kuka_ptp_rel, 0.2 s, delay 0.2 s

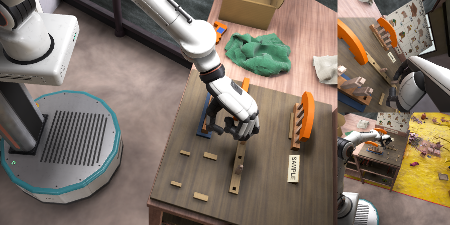R joints 18 32 91 -64 26 30, 736 -316 95, -6 -44 -89, 96 -27 6, 13, tips 24 42 155, 25 91 157, 9 61 105, -14 56 92, -31 56 84. Torso joints 532. Base. Camera 554 -720 838, 1 54 -84, 100 6 5

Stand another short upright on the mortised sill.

PTP_REL {A1 1.83, A2 3.83, A3 -5.31, A4 4.36, A5 -0.57, A6 -5.65}
GRIP(13.0)
SET_ring({ring_x 0.0, ring_y 0.9, ring_z 1.3})
